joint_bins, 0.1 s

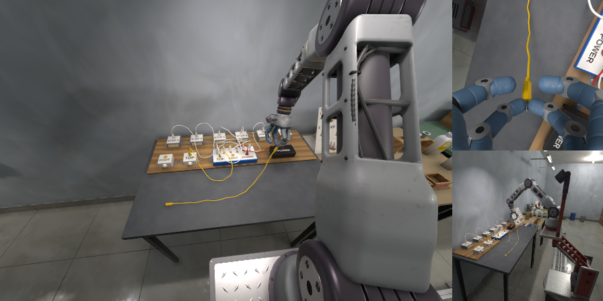R joints 13 45 89 3 68 -37, 739 -109 202, -36 13 -92, 87 40 -28, 22, tips 18 -19 131, 18 19 130, -18 8 144, -18 -10 144. Torso joints 517. Base. Head -6 45. Camera 231 182 692, 71 -7 -70, -10 -100 0

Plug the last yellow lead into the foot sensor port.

118 125 129 119 123 143 45 128 128 128 128 128 128 128 128 128 128 128 128 128 128 128 128 128 128
